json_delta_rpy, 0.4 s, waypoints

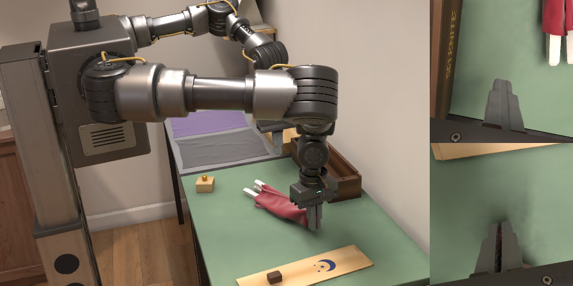R 499 -241 29, 0 0 -100, -99 -14 0, 4. L 527 59 104, 0 0 -100, -100 6 0, 0. Base. Camera 41 -1227 749, 20 89 -40, 96 -27 -10

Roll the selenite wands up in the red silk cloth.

{"right": {"position": {"x": -2.3, "y": -4.1, "z": -13.2}, "rotation": {"roll": -0.2, "pitch": -0.4, "yaw": 0.0}, "grip": 0.36}, "left": {"position": {"x": 0.4, "y": 0.5, "z": 0.7}, "grip": 0.01}, "base": {"forward": 0.1, "left": 0.0, "turn_left": 0.0}}
